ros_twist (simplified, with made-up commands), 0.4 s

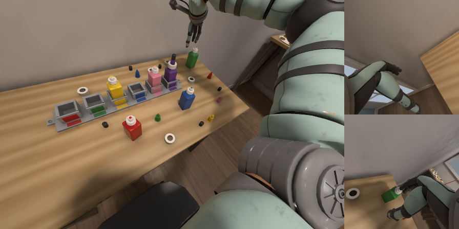R 623 -462 155, 0 1 -100, 43 -90 -1, 56, tips 13 5 105, 18 74 106, 3 74 105. L 441 388 285, 0 1 -100, -95 -30 0, 81, tips 13 10 103, 18 -89 104, 3 -90 105. Base. Camera 216 -46 406, 38 -41 -83, -53 -83 17

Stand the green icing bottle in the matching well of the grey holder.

right_twist: {linear: {x: 0.036, y: -0.123, z: -0.031}, angular: {x: -0.02, y: 0.00, z: -0.64}}
right_gripper: {position: 0.057}
right_thumb: {thumb_x: 0.000, thumb_y: 0.000, thumb_z: 0.000}
right_index: {index_x: 0.000, index_y: 0.000, index_z: 0.000}
right_middle: {middle_x: 0.000, middle_y: 0.000, middle_z: 0.000}
left_twist: {linear: {x: 0.000, y: 0.000, z: 0.000}, angular: {x: 0.00, y: 0.00, z: 0.00}}
left_gripper: {position: 0.081}
left_thumb: {thumb_x: 0.000, thumb_y: 0.000, thumb_z: 0.000}
left_index: {index_x: 0.000, index_y: 0.000, index_z: 0.000}
left_middle: {middle_x: 0.000, middle_y: 0.000, middle_z: 0.000}
cmd_vel: {linear: {x: 0.000, y: 0.000}, angular: {z: 0.000}}
